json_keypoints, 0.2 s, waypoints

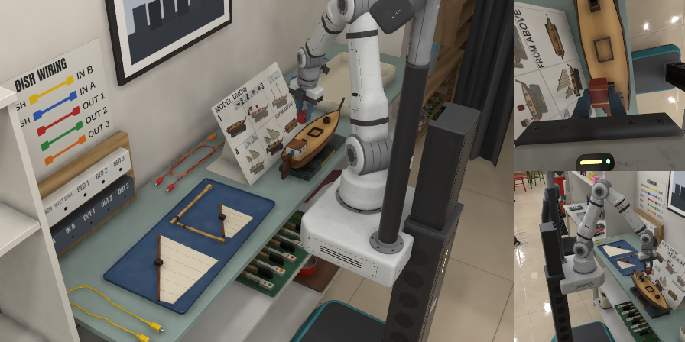R 403 -242 206, 8 -5 -100, -99 12 -8, 29. Base. Camera -425 1306 1224, 45 -68 -58, -83 -55 0
{"arm": {"points": [393.9, -236.6, 325.1, 427.5, -245.2, 207.7, 379.3, -239.4, 203.6]}, "base": [0.0, 0.0, 0.000]}

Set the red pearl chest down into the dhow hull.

{"arm": {"points": [387.0, -282.8, 306.3, 410.6, -288.0, 187.3, 373.0, -287.1, 185.7]}}
